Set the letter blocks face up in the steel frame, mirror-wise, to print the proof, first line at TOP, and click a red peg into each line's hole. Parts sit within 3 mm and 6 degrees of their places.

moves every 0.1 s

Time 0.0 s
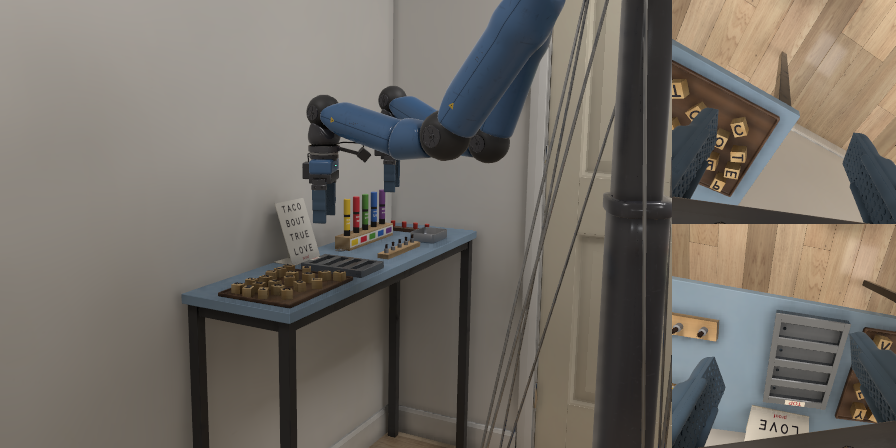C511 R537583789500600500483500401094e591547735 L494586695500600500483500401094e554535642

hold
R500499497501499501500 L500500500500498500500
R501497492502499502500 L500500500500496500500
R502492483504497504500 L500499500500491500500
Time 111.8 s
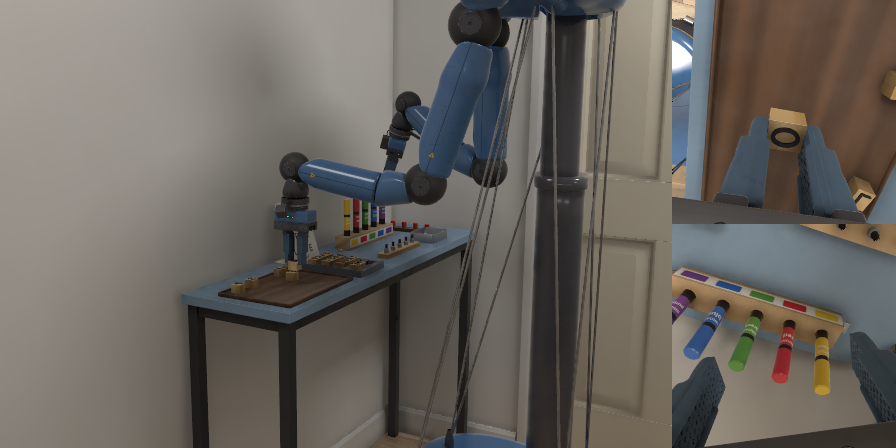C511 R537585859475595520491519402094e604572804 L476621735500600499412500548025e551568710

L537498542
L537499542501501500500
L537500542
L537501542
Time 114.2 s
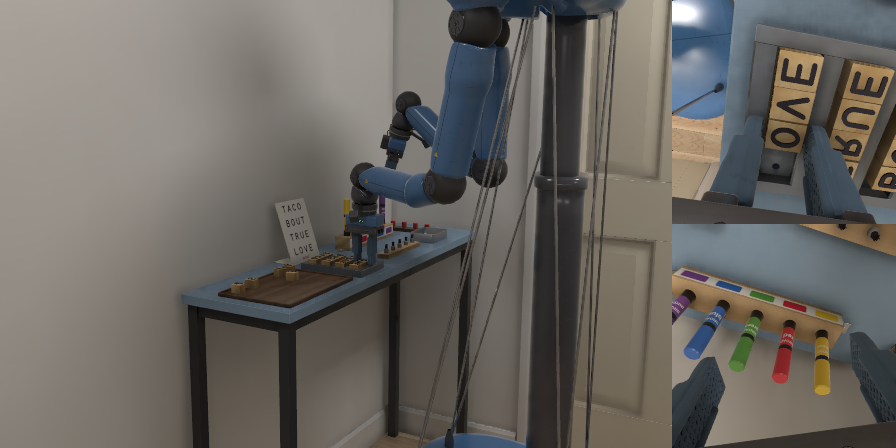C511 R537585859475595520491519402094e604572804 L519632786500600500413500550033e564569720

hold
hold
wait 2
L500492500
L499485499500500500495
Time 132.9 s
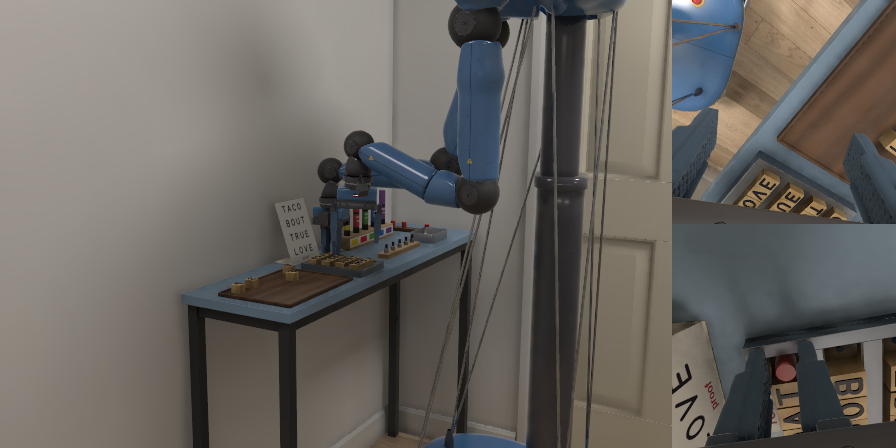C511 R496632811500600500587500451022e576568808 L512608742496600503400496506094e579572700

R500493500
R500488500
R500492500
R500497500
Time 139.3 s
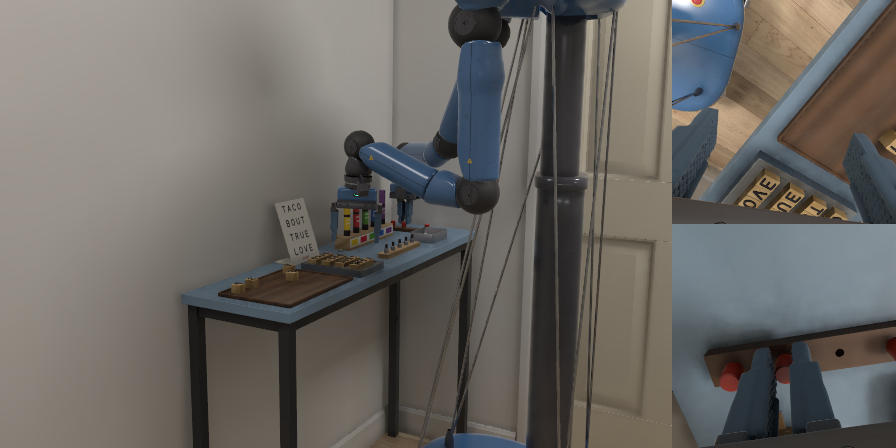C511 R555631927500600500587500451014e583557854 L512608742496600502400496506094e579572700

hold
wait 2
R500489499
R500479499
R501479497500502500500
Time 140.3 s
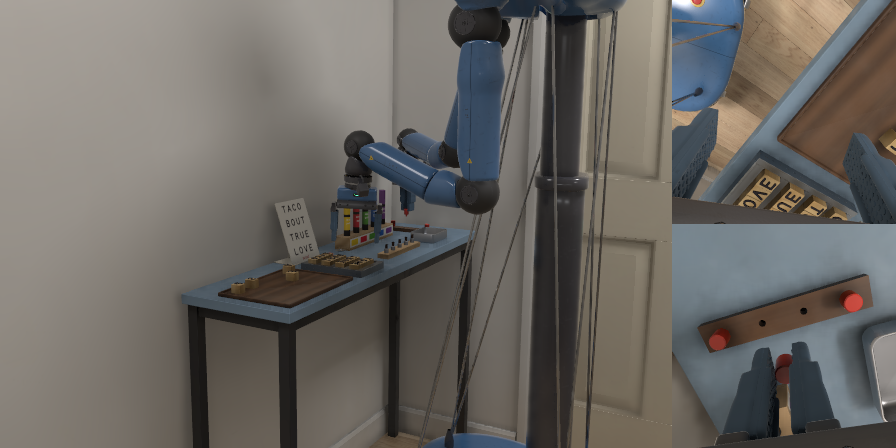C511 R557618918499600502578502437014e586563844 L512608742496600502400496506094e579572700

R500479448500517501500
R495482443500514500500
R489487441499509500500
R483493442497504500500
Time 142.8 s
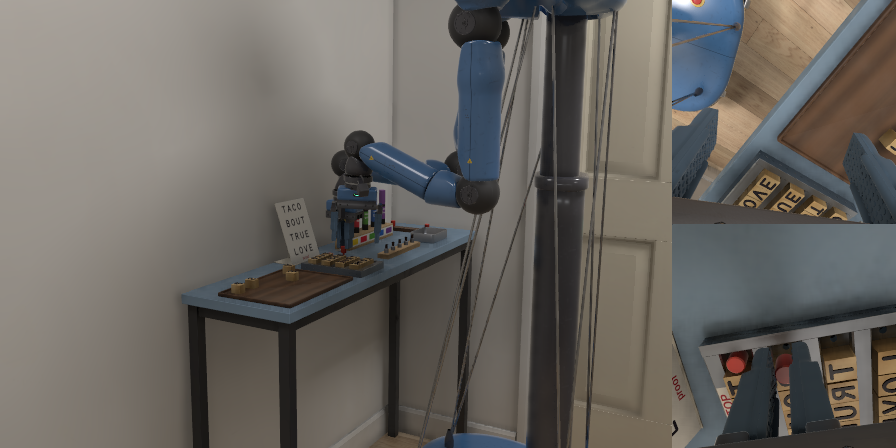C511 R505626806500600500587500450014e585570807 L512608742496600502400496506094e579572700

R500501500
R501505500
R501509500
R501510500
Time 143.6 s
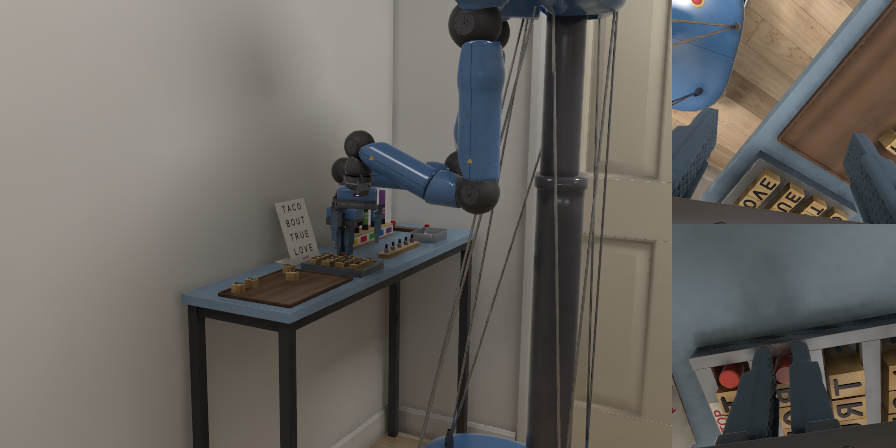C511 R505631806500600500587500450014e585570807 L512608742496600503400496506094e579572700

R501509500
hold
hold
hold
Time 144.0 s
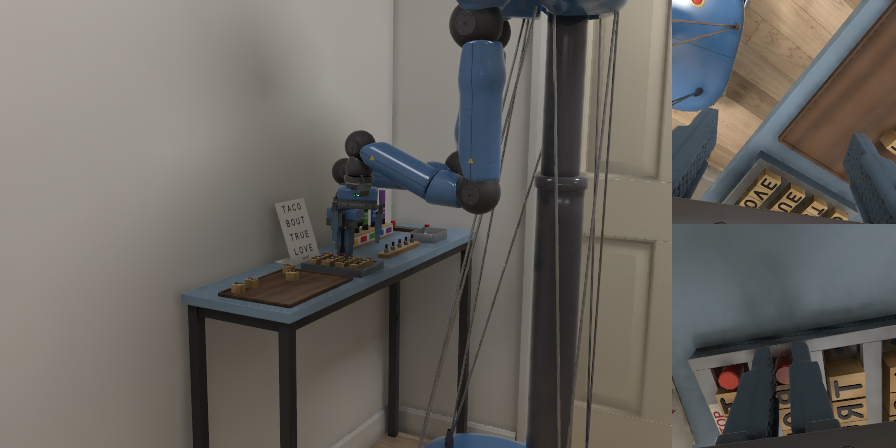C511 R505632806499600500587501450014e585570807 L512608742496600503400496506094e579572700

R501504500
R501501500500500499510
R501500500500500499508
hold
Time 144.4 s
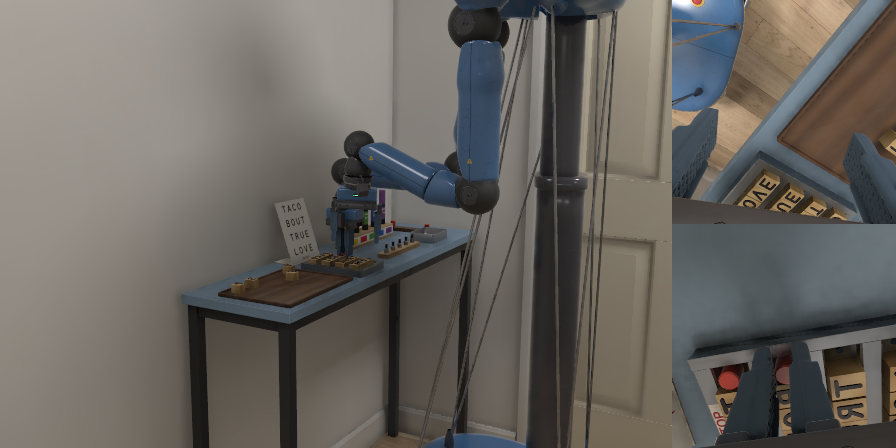C511 R505632806500600500587500450014e585571807 L512608742496600502400496506094e579572700

hold
hold
hold
R499499500
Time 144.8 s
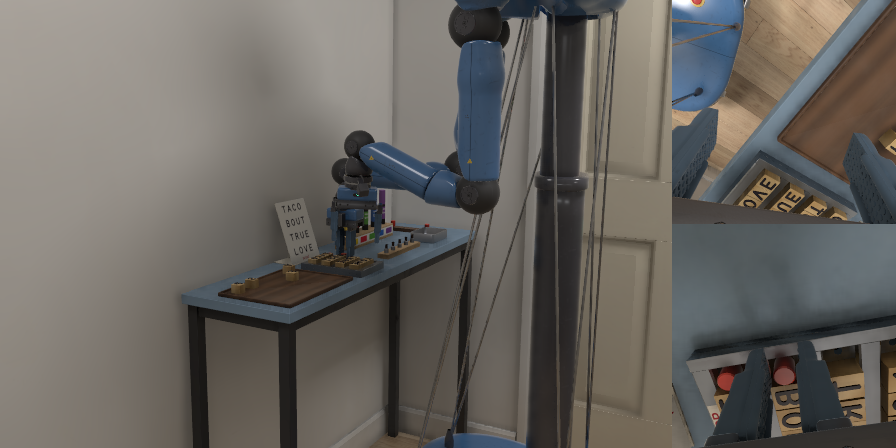C511 R506632806500600500587500450022e585570807 L512608742496600503400496506094e579572700

R499494500
R500489500
R500491500
hold
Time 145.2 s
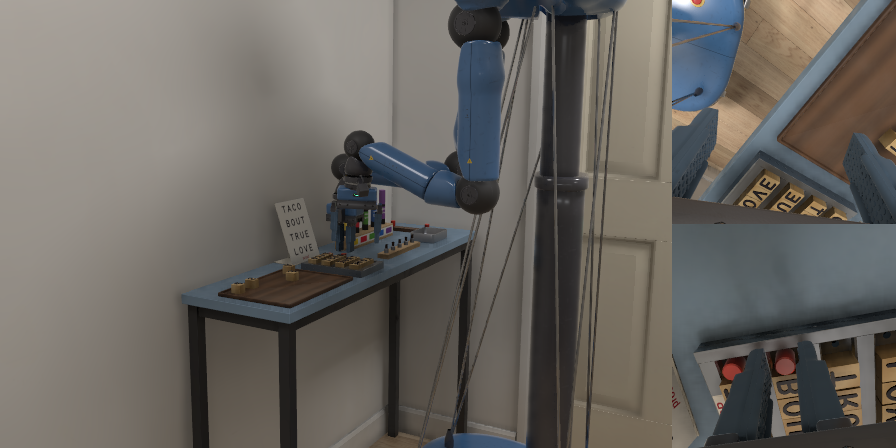C511 R505628806500600500587500450022e585570807 L512608742496600503400496506094e579572700

hold
R500500500500500500478
hold
hold
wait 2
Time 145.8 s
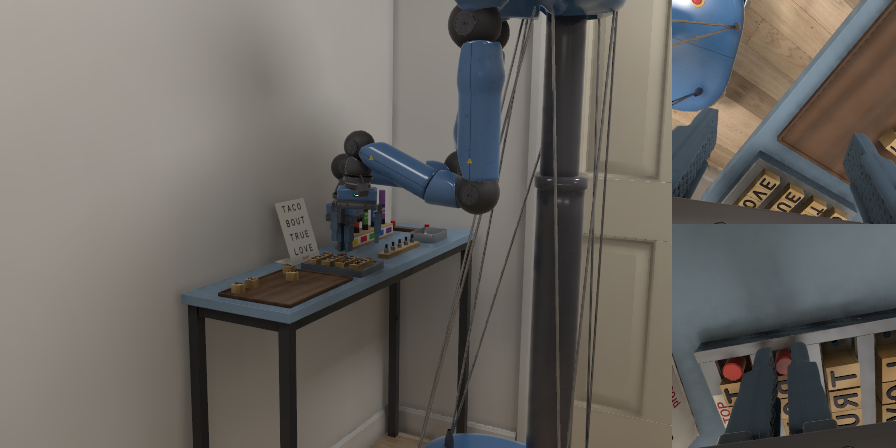C511 R505628806500600500587500450005e585570807 L512608742496600502400496506094e579572700

hold
hold
R500504500
R500507500
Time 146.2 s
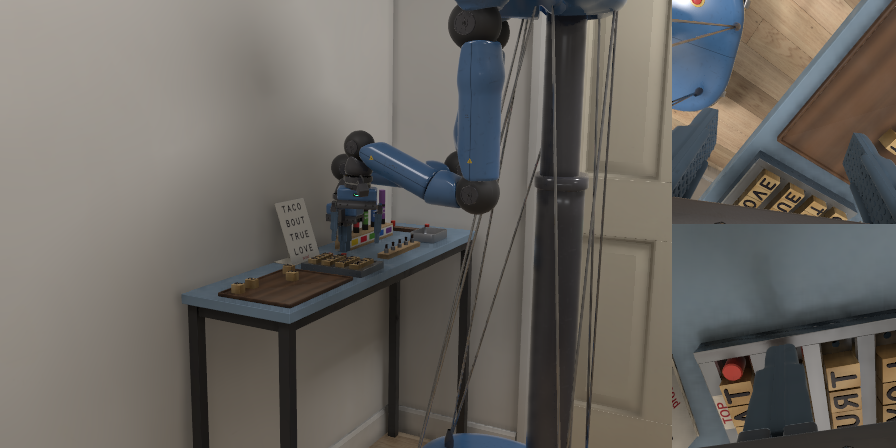C511 R505629806500600500587500450000e585570807 L512608742496600502400496506094e579572700

R500508500
R501509500
R501513500
R501515500
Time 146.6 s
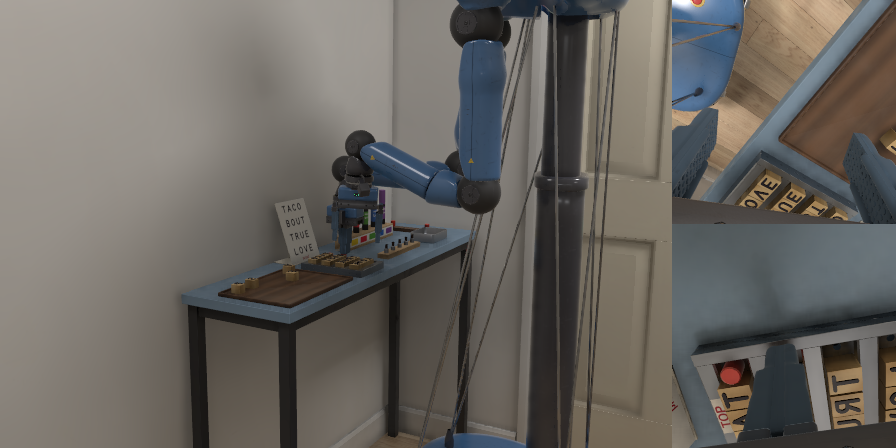C511 R505630806499600500587500450000e585570807 L512608742496600503400495506094e579571700

R500514500
hold
hold
R500503500
R501494501500500499524
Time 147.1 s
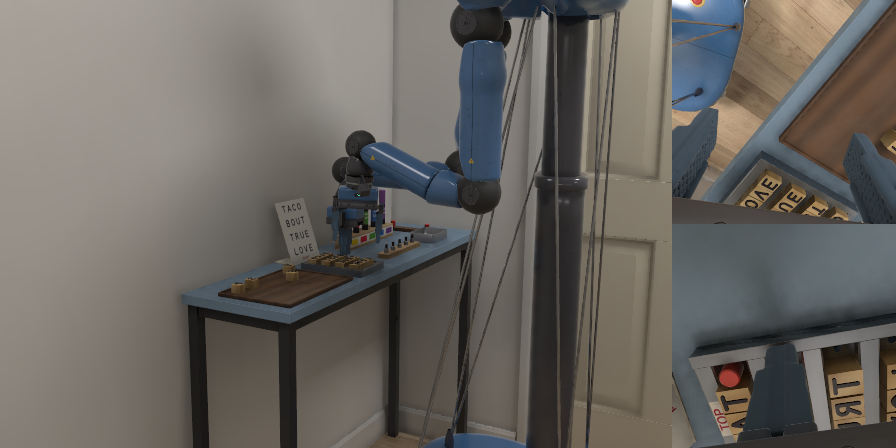C511 R505631806500600500587500450000e585570807 L512608742496600503400495506094e579572700

R502487503500500500500
R506484508
R514486518500500502500
R521489530501500503500
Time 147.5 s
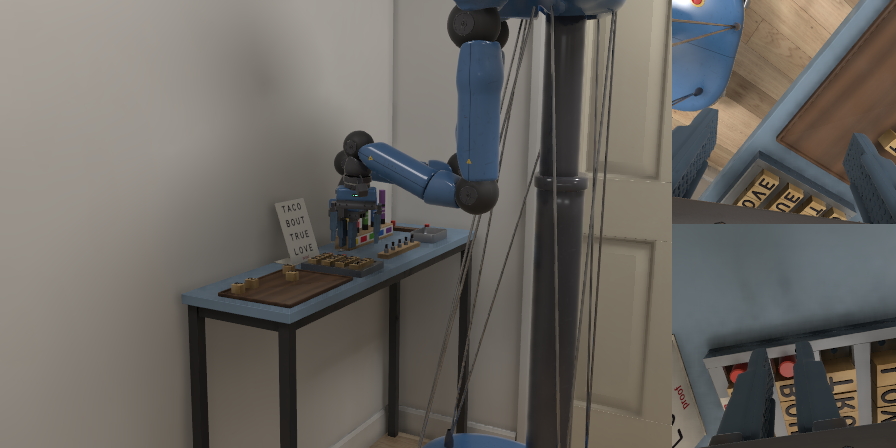C511 R508625810499600500587501451024e589571807 L512608742496600503400496506094e579572700

R527491542501500503500
R531491551501500503500
R533491554502500503500
R534492555503499502500
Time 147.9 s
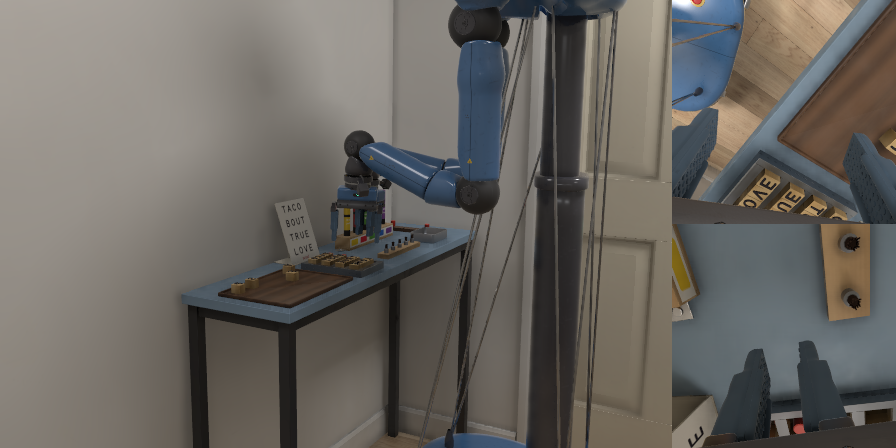C511 R521621831494600501587506451024e601572807 L512608742496600503400496506094e579572700

R534492555503499501500
R533492556503500500500
R532492557503500499500
R532493558503500499500
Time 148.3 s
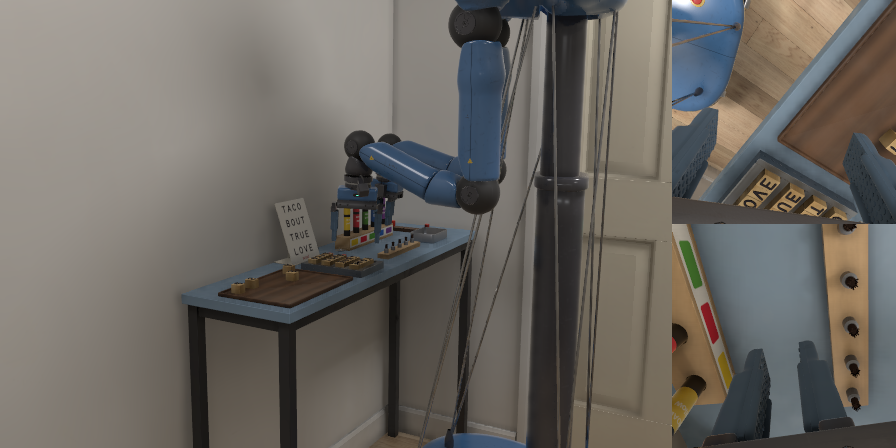C511 R535617855492600504587509452024e603572805 L512608742496600503400496506094e579572700

R531495558503500499500
R532496558503500498500
R532496558
R532497558502500498500
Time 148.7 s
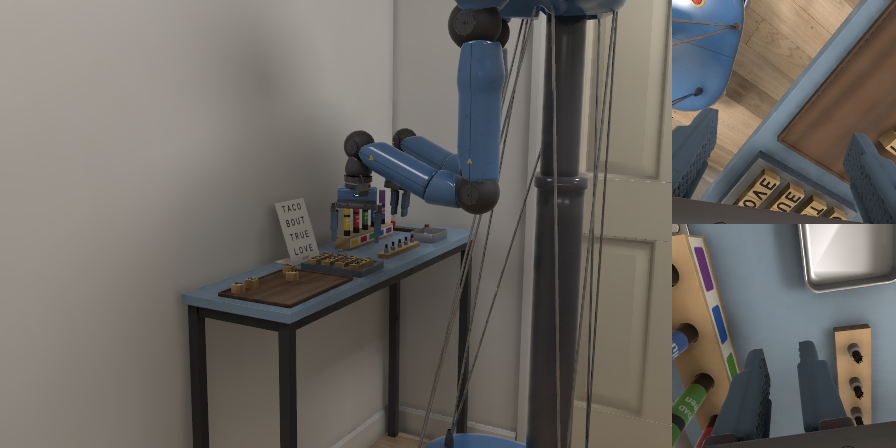C511 R547616877493600507587509452024e597572812 L512608742496600503400496506094e579572700

R533500557501500497500
R533502557500500497500
R534506556499500498500
R533511552498501498500
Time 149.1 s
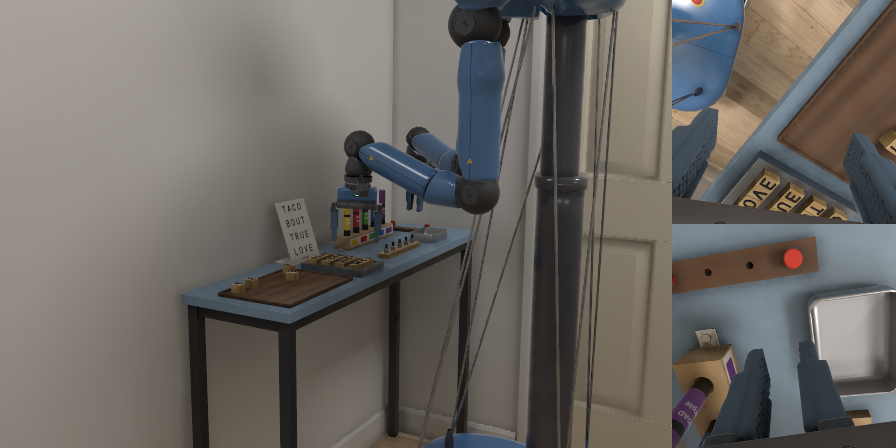C511 R563617905496600506587506452024e593569827 L512608742496600503400496506094e579572700

R529519539497501497500
R523523524496501497500
R514519510497500498500
R506511502498500499500
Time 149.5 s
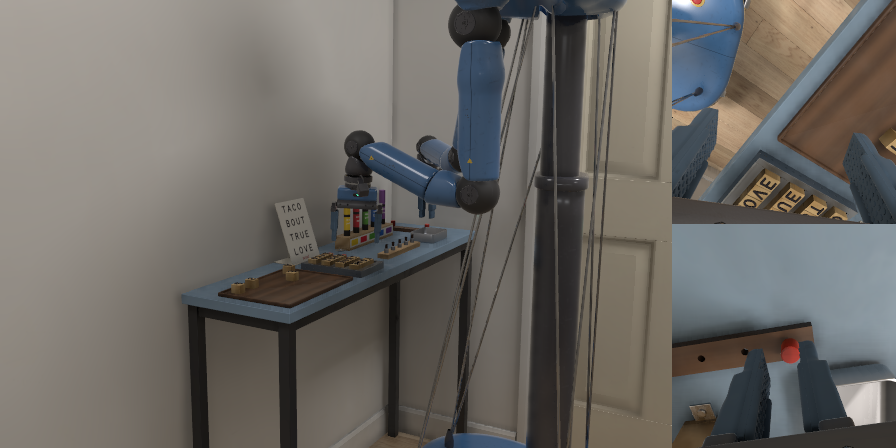C511 R573626917500600500587500451024e593566839 L512608742496600502400496506094e579572700

R501505499
hold
R500500500
hold
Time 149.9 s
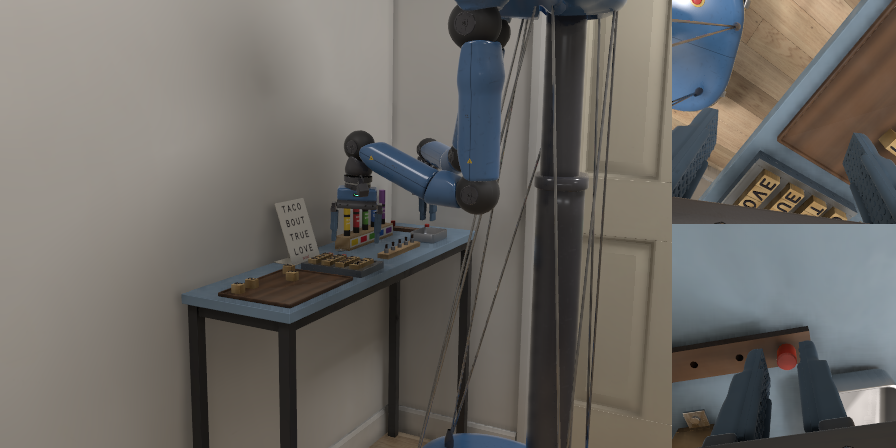C511 R574627916500600500587500451024e593566839 L512608742496600503400496506094e579572700

hold
hold
R500504499
R500509499
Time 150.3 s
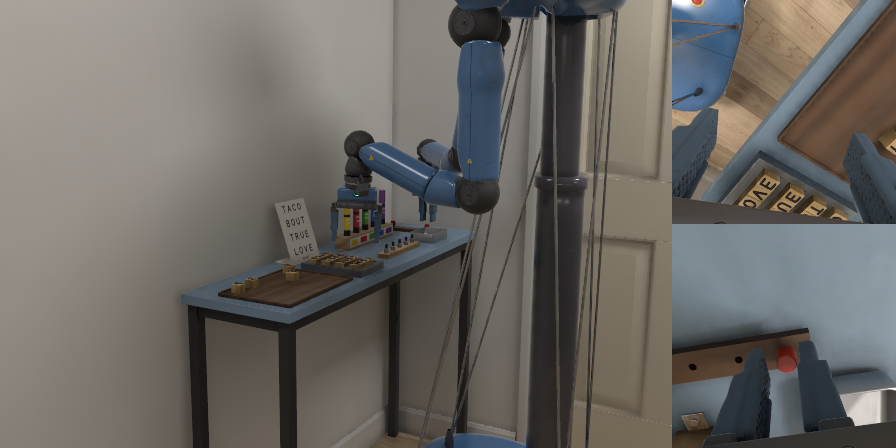C511 R574628916500600500587500451024e593566839 L512608742496600502400496506094e579572700

R500510499
R500508500
R500505500
hold
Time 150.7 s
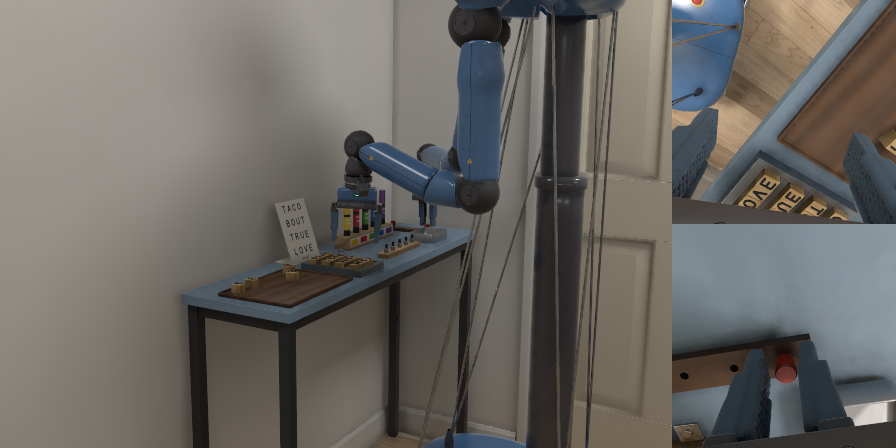C511 R574631916500600500587500451024e593566839 L512608742496600502400496506094e579572700

hold
R500499500500500500476
hold
hold
hold
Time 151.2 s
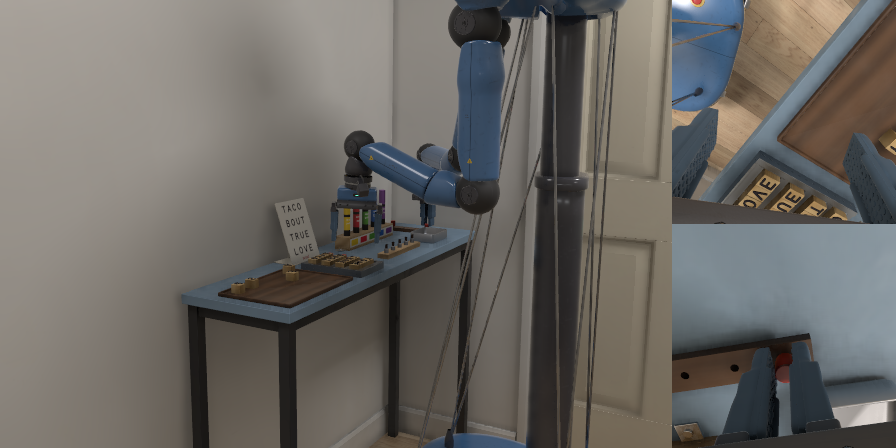C511 R574631916500600500587500451014e593565839 L512608742496600502400496506094e579572700

hold
hold
R500489500
R500479500
R498479500501500500500
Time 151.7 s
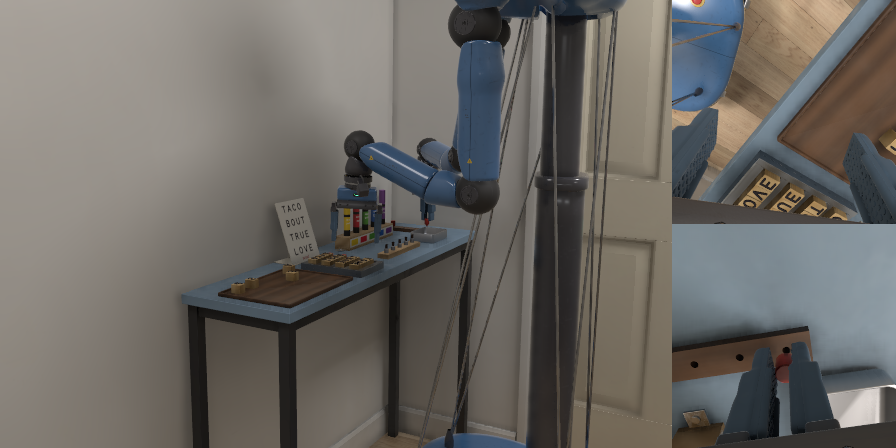C511 R574627916500600500587500451014e593566839 L512608742496600502400496506094e579572700

R494483498502500501500
R487482490503500501500
R480480479503500501500
R474484463
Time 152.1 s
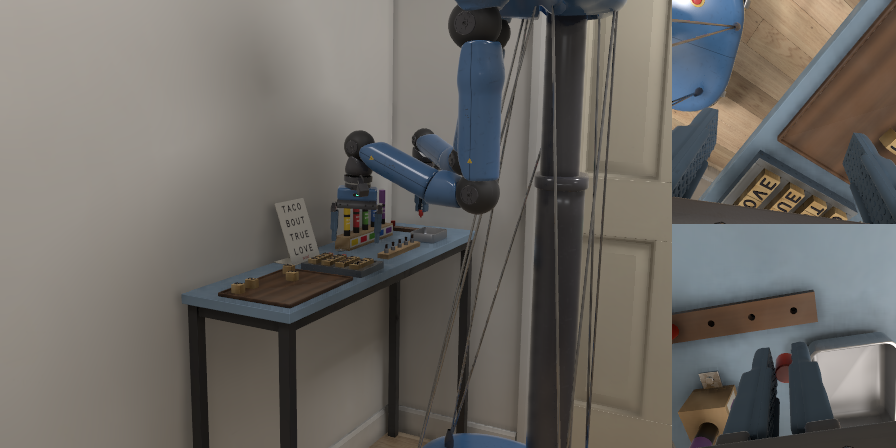C511 R567617910499600505587503451014e592567833 L512608742496600502400496506094e579572700

R470489450500500501500
R469494444
R470497442
R471499442499500501500
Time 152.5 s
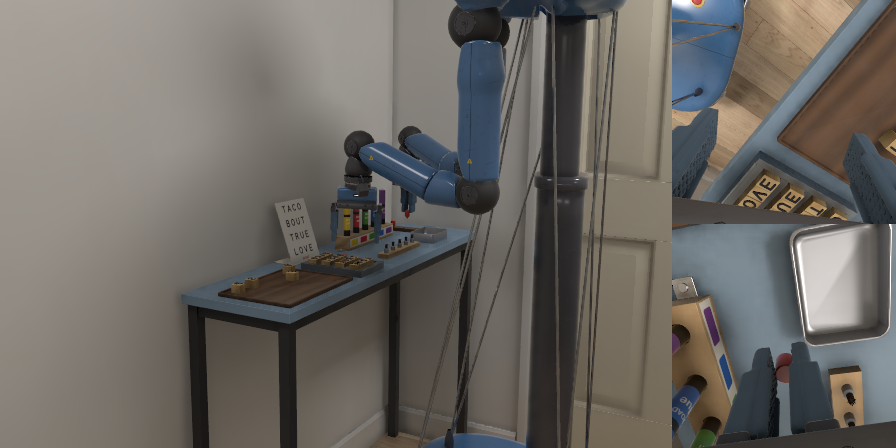C511 R554615885498600505587504451014e595571817 L512608742496600502400496506094e579572700

R471501442498500501500
R471502441
R471503441498500501500
R472504441
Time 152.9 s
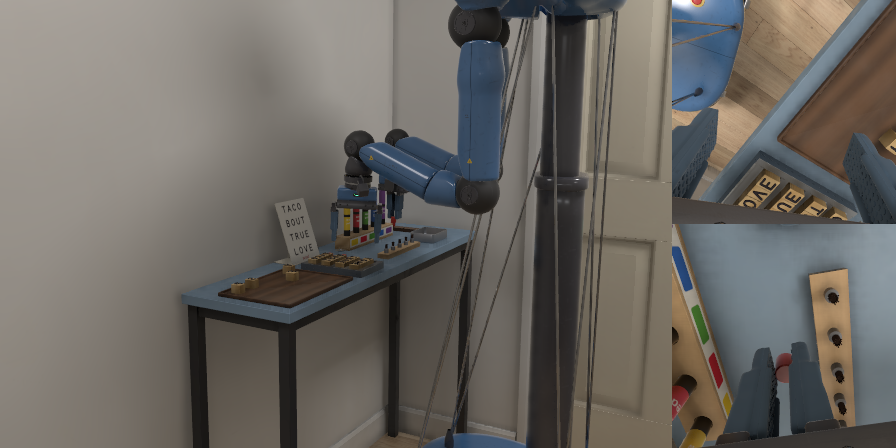C511 R541616859497600503587504451014e601572806 L512608742496600502400496506094e579572700

R472504441498500500500
R472505441
R472506442498500500500
R472507441498500500500
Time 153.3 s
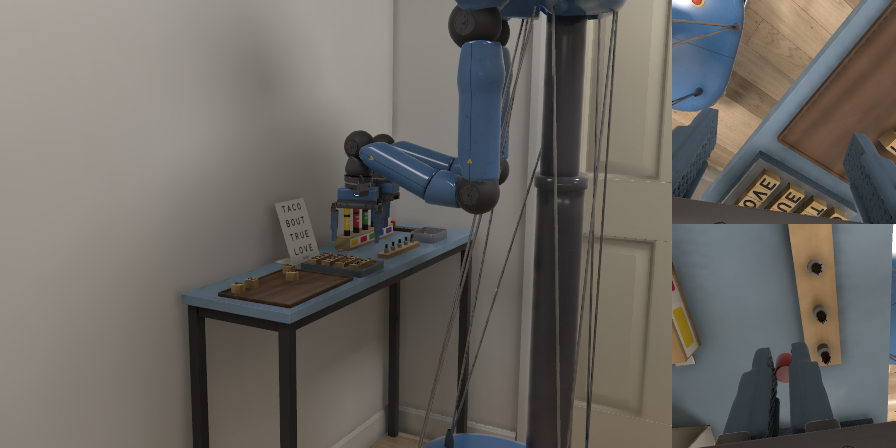C511 R530618834498600502587503451014e605572805 L512608742496600502400496506094e579572700

R472507441498500499500
R472507441498500499500
R473507443
R477508452
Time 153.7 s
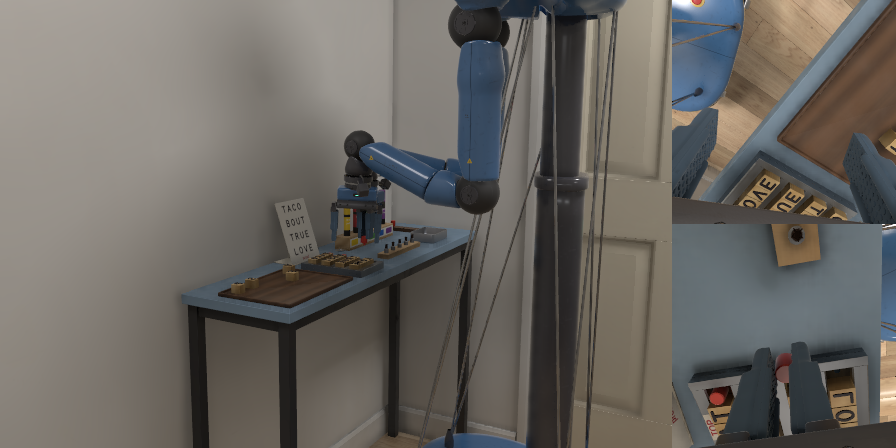C511 R520620812499600501587501451014e599572807 L512608742496600502400496506094e579572700

R483510464499500499500
R489512479
R495514490
R498509496
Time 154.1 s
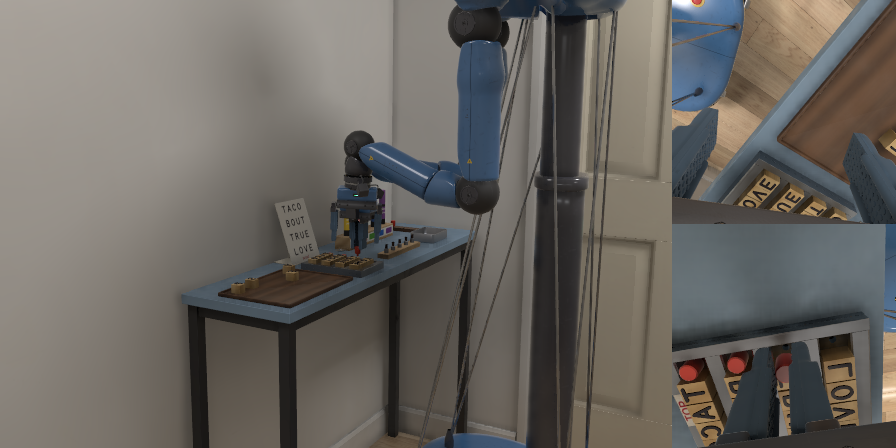C511 R515625801500600500587500451014e594572807 L512608742496600503400496506094e579572700

R500503499
hold
hold
R500504500
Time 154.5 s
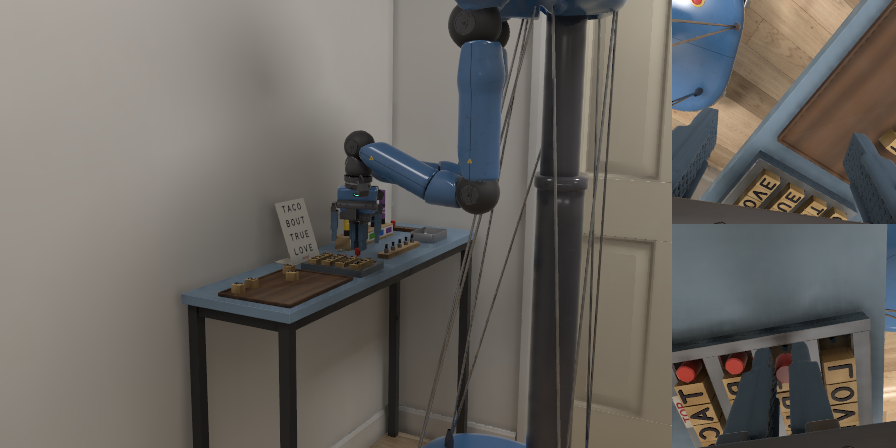C511 R515626801500600500587500451014e594572807 L512608742496600502400496506094e579572700

R499508500
R499509500
R500508500
R500507499
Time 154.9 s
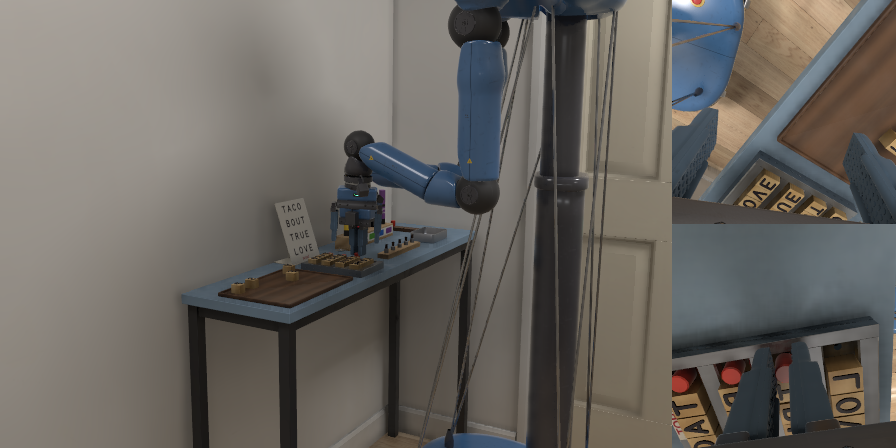C511 R515630801500600500587500451014e594571806 L512608742496600502400496506094e579572700

R500506499
R500507500
R500508500
R500508500
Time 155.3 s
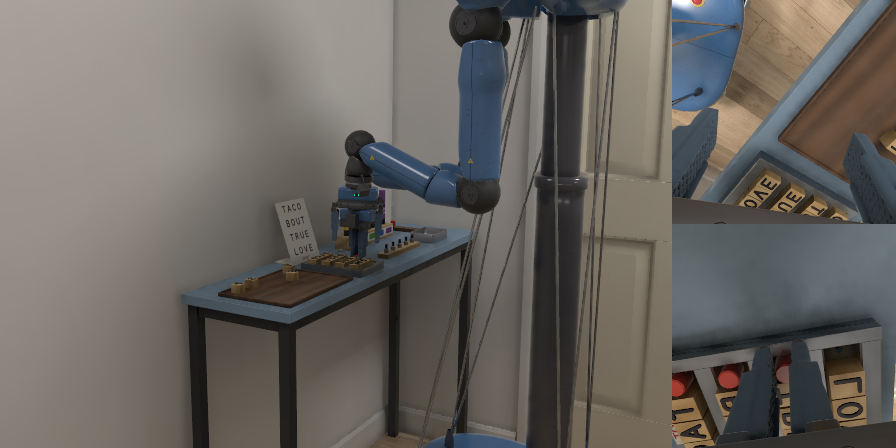C511 R515631800500600500587500451014e594571806 L512608742496600503400495506094e579572700

hold
hold
R501503501
R501500501500501500510
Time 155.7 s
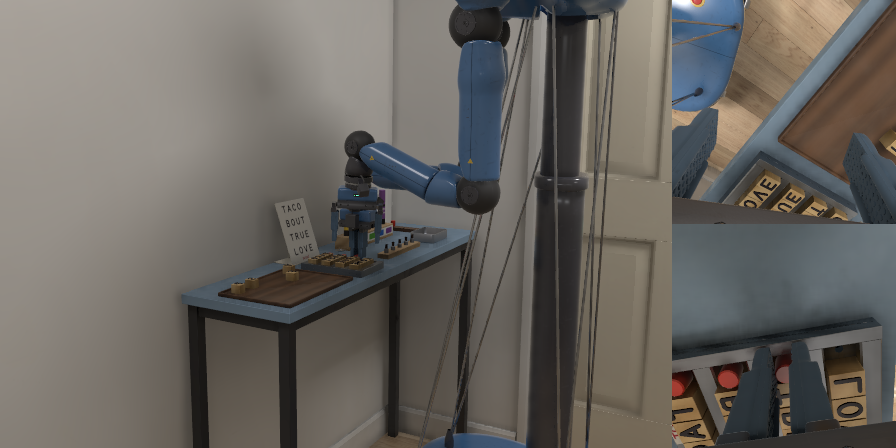C511 R514631800500600500587500451014e594572806 L512608742496600503400496506094e579572700

R501500501500501500509
hold
hold
R500499500
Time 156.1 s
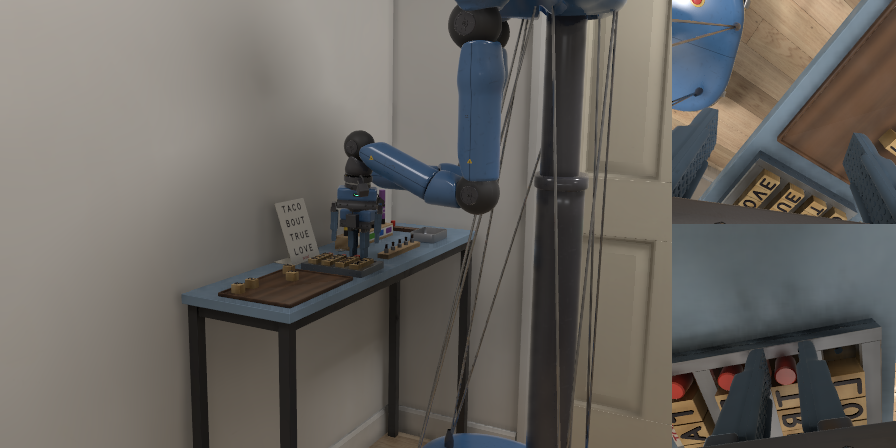C511 R515632800500600500587500450023e595572807 L512608742496600503400496506094e579572700

hold
hold
R500494500
R500489500500500500477
